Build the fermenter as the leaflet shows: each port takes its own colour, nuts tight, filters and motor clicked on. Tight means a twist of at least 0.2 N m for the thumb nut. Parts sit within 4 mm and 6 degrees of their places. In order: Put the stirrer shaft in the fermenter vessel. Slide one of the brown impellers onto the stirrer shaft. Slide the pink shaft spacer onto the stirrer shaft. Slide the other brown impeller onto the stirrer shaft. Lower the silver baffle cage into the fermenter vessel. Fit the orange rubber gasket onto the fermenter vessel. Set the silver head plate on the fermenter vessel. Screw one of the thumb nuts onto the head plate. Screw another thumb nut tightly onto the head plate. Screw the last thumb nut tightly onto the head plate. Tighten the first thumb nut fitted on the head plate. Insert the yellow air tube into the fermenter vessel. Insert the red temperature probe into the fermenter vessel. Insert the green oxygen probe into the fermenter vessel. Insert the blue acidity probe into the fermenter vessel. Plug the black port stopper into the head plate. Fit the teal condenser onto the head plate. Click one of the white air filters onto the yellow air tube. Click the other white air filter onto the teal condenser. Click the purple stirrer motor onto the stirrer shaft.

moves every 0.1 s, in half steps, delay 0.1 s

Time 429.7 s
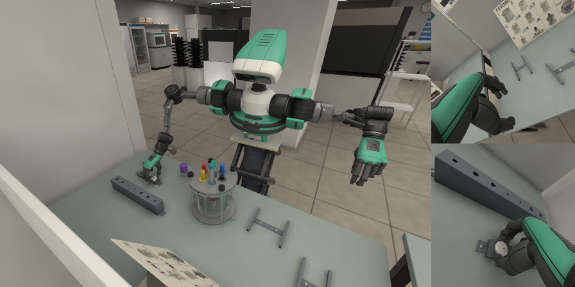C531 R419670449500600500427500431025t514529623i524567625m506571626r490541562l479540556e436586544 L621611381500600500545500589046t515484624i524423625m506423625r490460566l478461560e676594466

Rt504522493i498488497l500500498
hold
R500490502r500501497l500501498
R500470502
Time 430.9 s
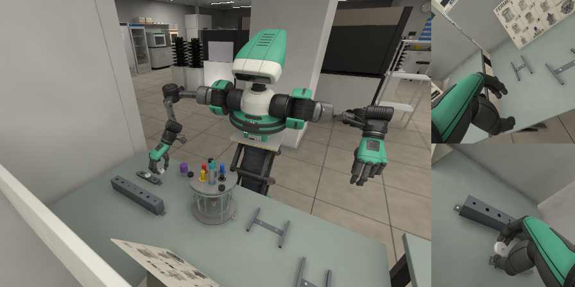C531 R437647437500600500427500431024t515527624i524566625m506567625r490543556l478542550e434582538 L621611381500600500545500589046t515484624i524423625m506423625r490460566l478461560e676594466

R583422440
R584424441500500500500t502526491i499487496m499487495
R585424439
R585426439
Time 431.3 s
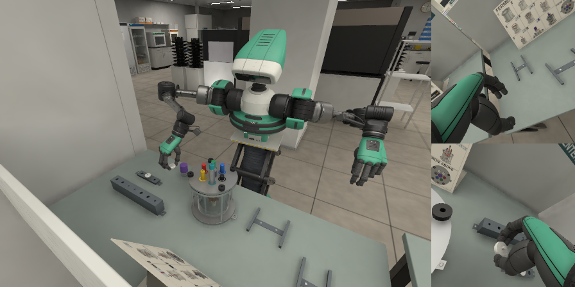C531 R454630424500600500427500432024t514528624i524566625m506567625r490543556l478542550e432574520 L621611381500600500545500589046t515484624i524423625m506423625r490460566l478461560e676594466

R587428439e525452398
R589430437e535448400
R587434439e543450407
R584438441e548458413
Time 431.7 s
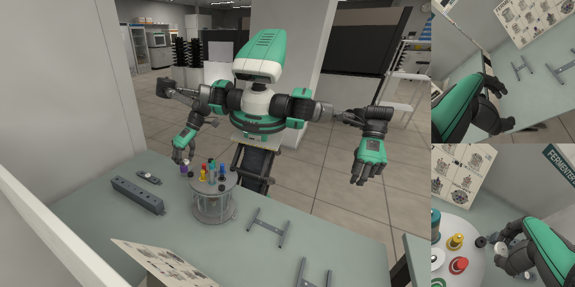C531 R473615411500600500427500432024t514528624i524566625m506567625r490543556l478542550e437564499 L621611381500600500545500589046t515484624i524423625m506423625r490460566l478461560e676594466

R574450447e546468427
R558466457e540480443
R538488473e527490463
R518512486t502518495i498490498m501490498
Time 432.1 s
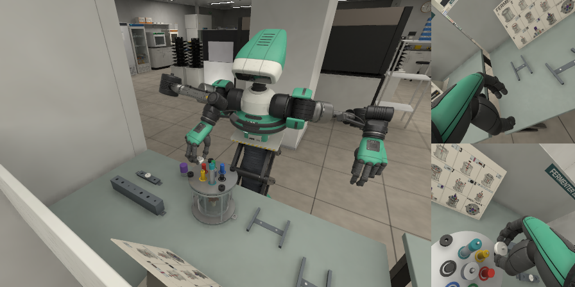C531 R487606401500600501427500432024t514528624i524566625m506567625r490543556l478542550e447557483 L621611381500600500545500589046t515484624i524423625m506423625r490460566l478461560e676594466

R504520497i498491498m501491498
Rm500491497
R500502500t502518495
hold
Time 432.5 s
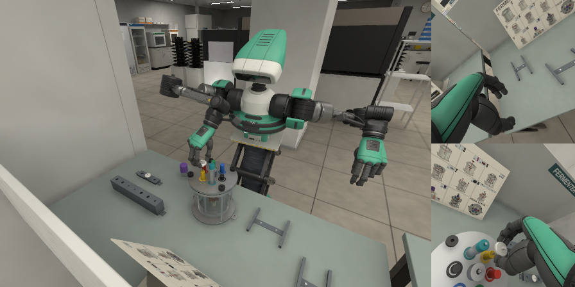C531 R489609400500600500427500432024t514527624i524566625m506567626r490543556l478542550e448557480 L621611381500600500545500589046t515484624i524423625m506423625r490460566l478461560e676594466

hold
R501508504499500506500
R501518506498500512500
R501522506498500512500
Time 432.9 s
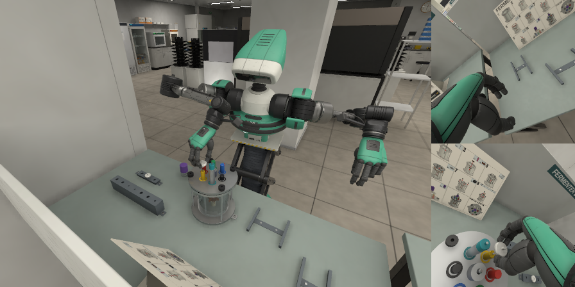C531 R489610400497600500427498431024t514527624i523566625m506567625r490543556l478542550e449557480 L621611381500600500545500589046t515484624i524423625m506423625r490460566l478461560e676594466

R501520504499500510500
R502518502
R500516500
R500516500
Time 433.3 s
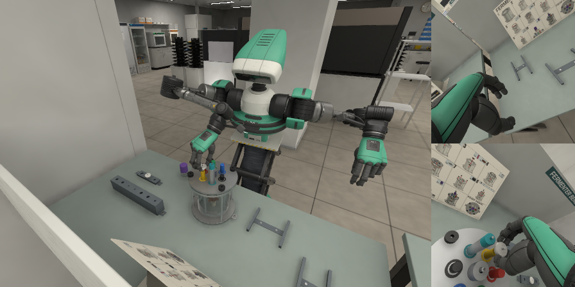C531 R489614401491600499427493432024t514527624i523566625m506567625r490543556l478542550e450558478 L621611381500600500545500589046t515484624i524423625m506423625r490460566l478461560e676594466

R500516500
Rt502520494i499490497
R500508500502500500500t502523493i499489497m500490497
R500504500t502525492i498487496m500488496
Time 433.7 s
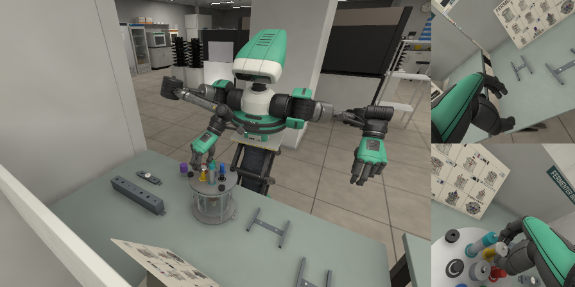C531 R489616401491600499427493432024t514527624i524566625m506567625r490543556l478542550e449559477 L621611381500600500545500589046t515484624i524423625m506423625r490460566l478461560e676594466

R500496500t503526491
R500490500
R500486500
R500488502t502519494i499490497m500491497e504488503
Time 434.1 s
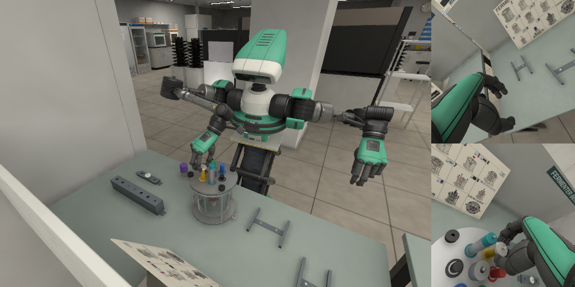C531 R489615401491600500427493431024t514528624i523566625m506567625r490543556l478542550e450559477 L621611381500600500545500589046t515484624i524423625m506423625r490460566l478461560e676594466

Rt502518495i499491497
R500498500t502517495m500492497
hold
hold
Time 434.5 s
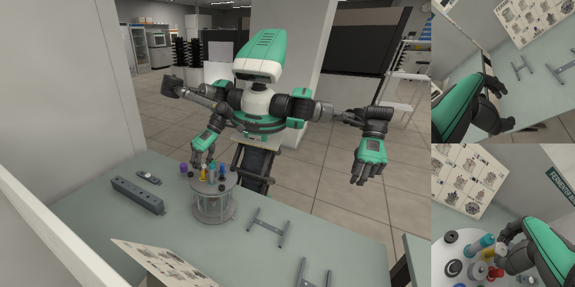C531 R489613401491600500427493432024t514527624i524566625m507567625r490543556l478542550e450557478 L621611381500600500545500589046t515484624i524423625m506423625r490460566l478461560e676594466

hold
R500504500
R500508500t502518494m499491497
R500512500
